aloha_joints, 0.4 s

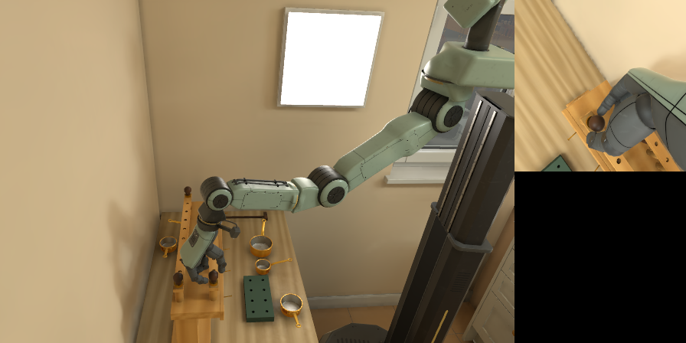R joints -26 55 50 0 -91 -4, 708 334 351, -35 -21 -91, 79 45 -41, 19, tips 19 29 149, 20 83 150, 8 52 90, -13 48 80. Torso joints 833. Base. Camera 571 1096 1147, 3 -86 -51, -100 -7 5
[-0.462, 0.951, 0.868, 0.007, -1.592, -0.061, 0.17, 0.019, 0.029, 0.149, 0.020, 0.083, 0.150, 0.008, 0.052, 0.090, -0.013, 0.048, 0.080, 0.833, 0.000, 0.000, 0.000]

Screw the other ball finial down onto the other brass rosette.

[-0.453, 1.010, 0.747, 0.142, -1.571, -0.668, 0.17, 0.019, 0.029, 0.149, 0.020, 0.083, 0.150, 0.008, 0.052, 0.090, -0.013, 0.048, 0.080, 0.833, 0.000, 0.000, 0.000]
